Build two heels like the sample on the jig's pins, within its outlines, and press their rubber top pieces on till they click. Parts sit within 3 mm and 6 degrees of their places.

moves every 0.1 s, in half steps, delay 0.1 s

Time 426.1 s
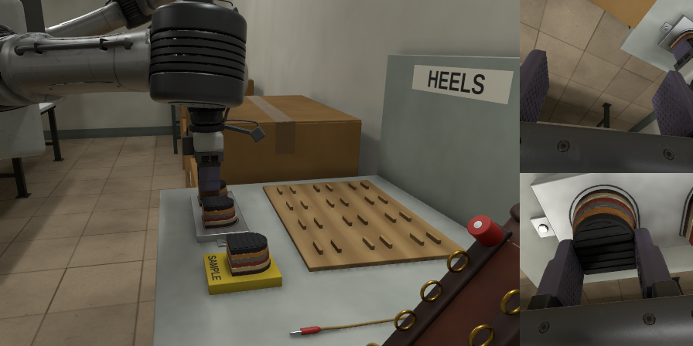C518 R472567439500600500521500402047e481504360 L462506498500600500551500414094e408473558

R500496500
hold
hold
R500500500500500500500
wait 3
R500500500500500500540
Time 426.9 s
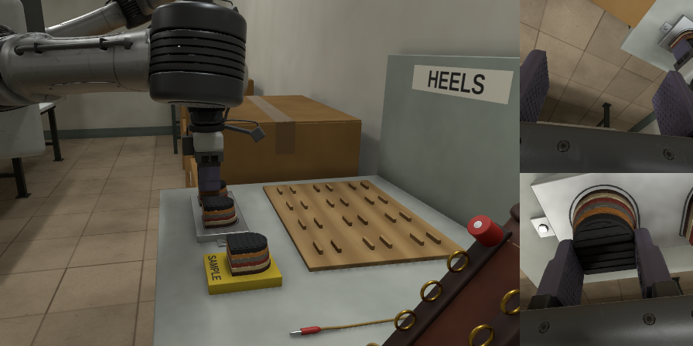C518 R472567439500600500521500402047e481504360 L462506498500600500551500414094e408472558

R500500500500500500540
R500500500500500500540
R500500500500500500540
R500500500500500500540
R500500500500500500539
hold
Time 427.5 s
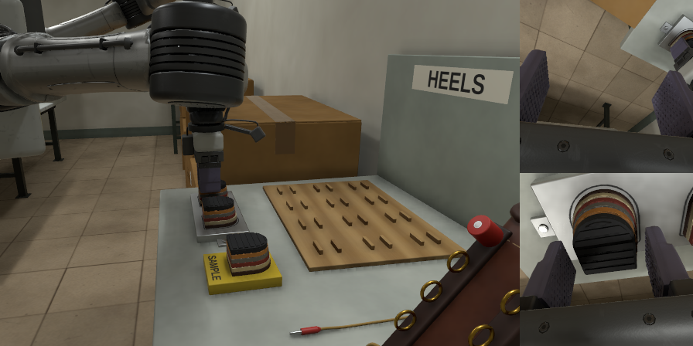C518 R472567439500600500521500402068e481504360 L462506498500600500551500414094e408472558

hold
hold
hold
hold
hold
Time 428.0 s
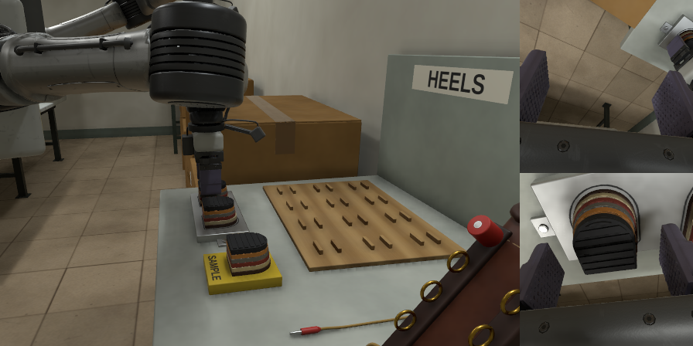C518 R472567439500600500521500402087e481504360 L462506498500600500551500414094e408472558

hold
hold
R500490498
R499468496
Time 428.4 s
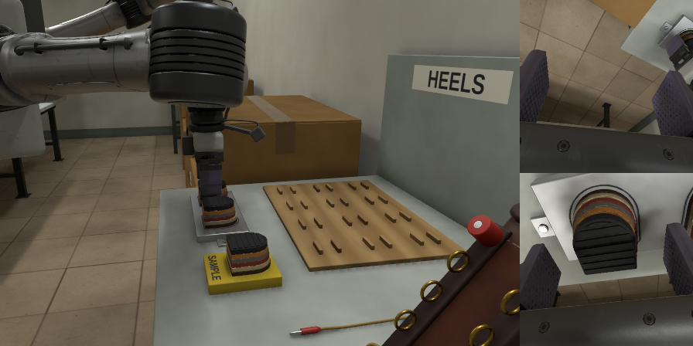C518 R472567439500600500521500402093e481504360 L462506498500600500551500414094e408472558

R498444491
R496428481
R496422469
R493426458
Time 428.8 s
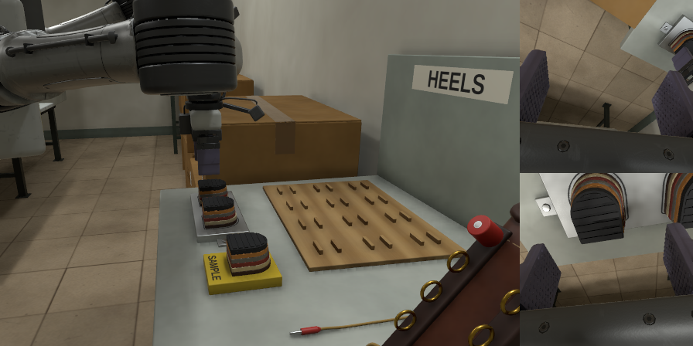C518 R471554436500600500521500402093e478500356 L462506498500600500551500414094e408472558

R492434453
R491446455
R493462464
R498482481
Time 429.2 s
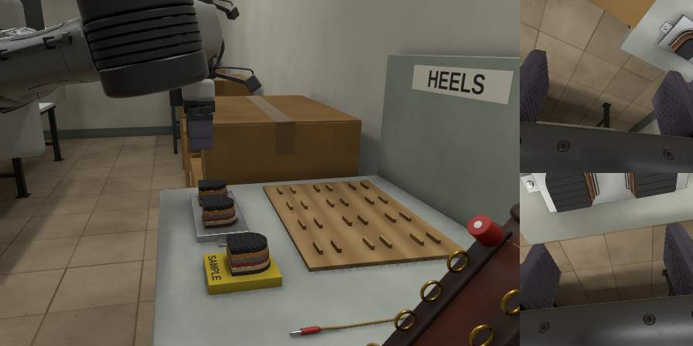C518 R470541427500600501521501402093e471498346 L462506498500600500551500414094e408472558

hold
hold
hold
hold
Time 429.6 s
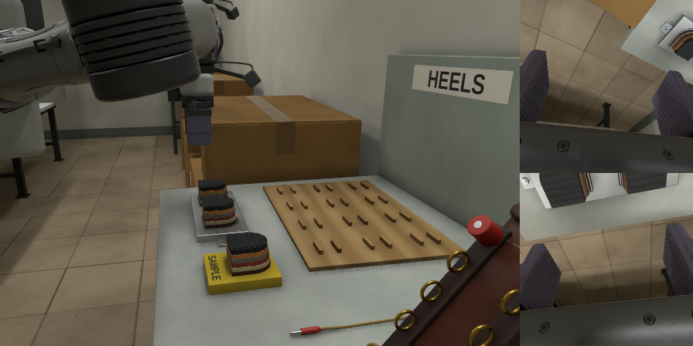C518 R470540425500600500521500402093e469499343 L462506498500600500551500414094e408472558

hold
hold
hold
hold
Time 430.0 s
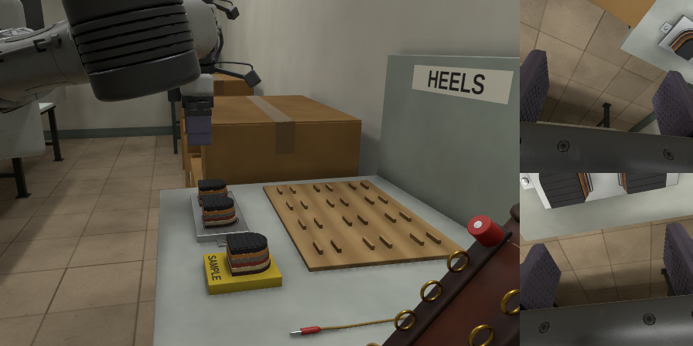C518 R470540425500600500521500402093e469499344 L462506498500600500551500414094e408472558

hold
hold
hold
hold
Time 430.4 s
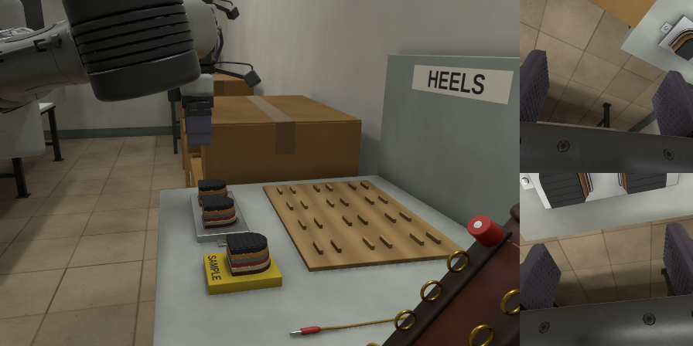C518 R470540425500600500521500402093e469499344 L462506498500600500551500414094e408472558

done
